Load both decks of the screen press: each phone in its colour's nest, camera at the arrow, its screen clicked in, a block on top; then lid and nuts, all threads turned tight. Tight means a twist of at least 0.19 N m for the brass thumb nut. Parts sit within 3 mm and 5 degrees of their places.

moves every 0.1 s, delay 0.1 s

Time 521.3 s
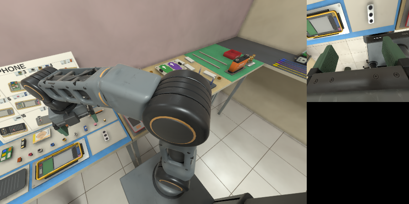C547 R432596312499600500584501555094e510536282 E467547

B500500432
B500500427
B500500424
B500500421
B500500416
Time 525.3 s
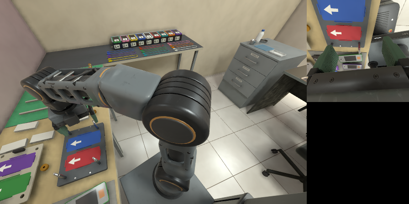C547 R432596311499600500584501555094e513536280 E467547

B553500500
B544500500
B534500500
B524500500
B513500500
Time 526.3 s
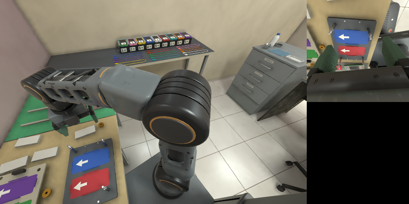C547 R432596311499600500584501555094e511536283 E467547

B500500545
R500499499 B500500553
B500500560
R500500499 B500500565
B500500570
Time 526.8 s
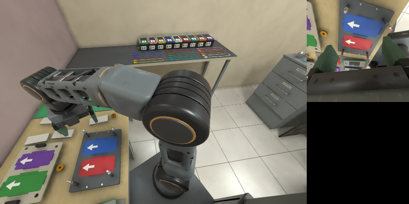C547 R432596311499600500584501555094e511536283 E467547

B500500575
B500500581
B500500585
R499500500 B500500586
B500500586
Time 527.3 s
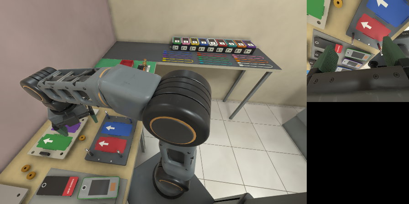C547 R432596311499600500584501555094e511536283 E467547

B500500588
B500500586
B500500583
B500500581
B500500578
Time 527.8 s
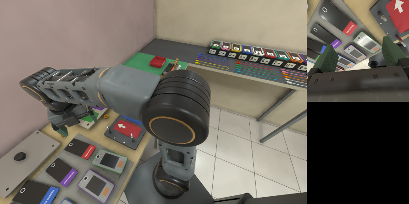C547 R431596311499600500584500555094e511536283 E467547

B500500573
B500500567
B500500561
B500500553
B500500546
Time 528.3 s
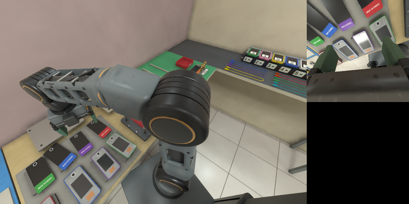C547 R431596311499600500584500555094e511536283 E467547

R501500501 B500500537
B500500529
B500500519
B500500511
hold
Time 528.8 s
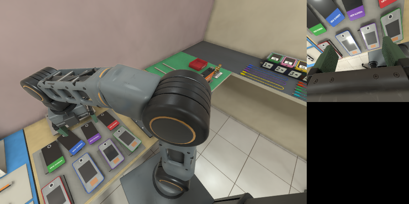C547 R432596311499600500584500555094e511536283 E467547

hold
hold
B500500500 E509502
E533508
E565516
E591522
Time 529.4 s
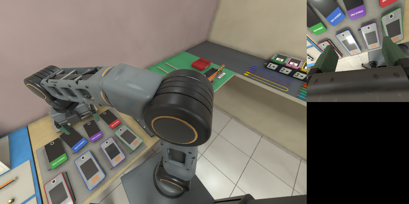C548 R434596314499600500586501552094e512536283 E469548

E599524
E583520
E553513
hold
hold
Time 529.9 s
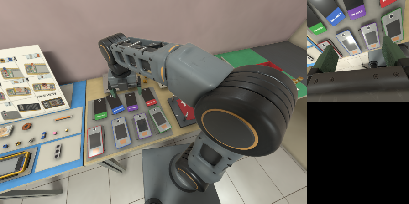C554 R475594336499600501599501511094e532534275 E494554

hold
hold
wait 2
R495503495500500500481
R488508489500499500500
R480513482500497500500
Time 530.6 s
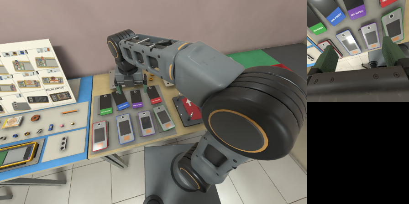C554 R478594336499600501600501508094e534534273 E496554

R473518476500496500500
R467522470500495500500
R463524467500494500500
R463524466500494500500
R462525465499493501500
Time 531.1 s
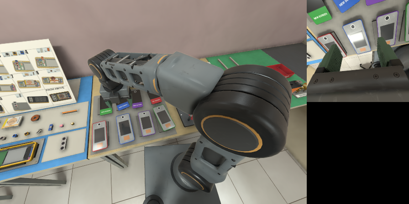C554 R463604323500600501599500515075e529535274 E496554

R463525466499493501500
R463525467500494501500
R466523470500495500500
R471520474500496500500
R478516481499497501500
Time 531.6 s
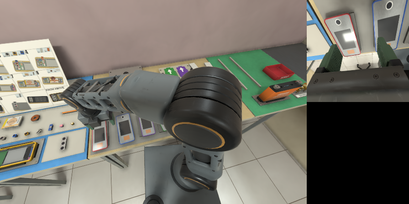C554 R444617306500600501597500526075e518537276 E496554

R485511487
R493505494
R498501498500500500500
hold
hold
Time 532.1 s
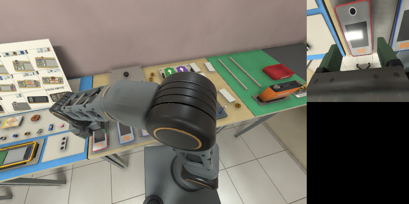C554 R437622300499600500596501528075e512539276 E496554

R500505501
R500511501
R500518500
R501520500
R501517500
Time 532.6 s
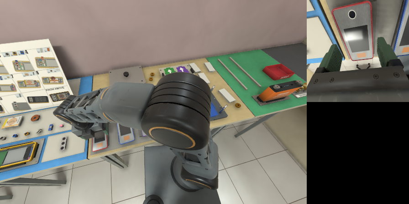C554 R437627300499600500596501528075e510540276 E496554

R500512500
R500506500
hold
hold
R500500500500500500483
hold
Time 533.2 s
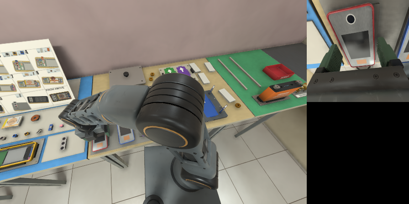C554 R437631300499600500596501528075e508541277 E496554

hold
hold
hold
hold
R501499500
R503493501
